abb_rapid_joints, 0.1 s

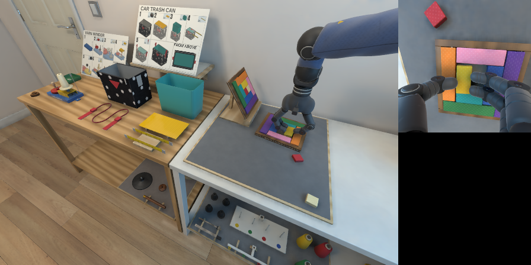R joints 117 23 -124 96 -71 21 83, 806 -142 33, -1 -9 -100, 25 97 -9, 23, tips 0 -25 159, 15 20 161, -15 20 160. Torso joints 465. Base. Camera 135 25 529, 70 26 -66, 35 -94 0
MoveAbsJ [117.4,23.2,-123.5,96.4,-70.8,21.1,82.9], vmax, fine, tool0;
g_MoveTo 23.1;
Set_thumb [0.0,-25.2,159.4];
Set_index [15.2,20.4,160.5];
Set_middle [-15.2,20.4,160.5];
Set_torso [465.3];
Set_base [0.0,0.0,0.0];

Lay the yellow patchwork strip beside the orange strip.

MoveAbsJ [117.2,23.4,-123.5,96.6,-70.7,20.8,83.0], vmax, fine, tool0;
g_MoveTo 8.3;
Set_thumb [0.0,-18.0,156.0];
Set_index [15.2,14.4,157.5];
Set_middle [-15.2,14.4,157.5];
